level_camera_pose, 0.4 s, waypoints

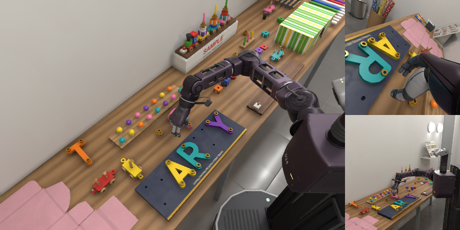R 33 888 610, 5 100 -2, -62 1 -79, 39, tips 12 13 105, 20 65 106, 6 65 105, -8 34 55, -18 33 50. Base. Camera 994, 0 79 61, 100 1 0
R508722402505600498438501421039t500500500i500500500m500500500r500500500l500500500 B500500500

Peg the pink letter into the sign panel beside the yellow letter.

R502725430500600500451501413039
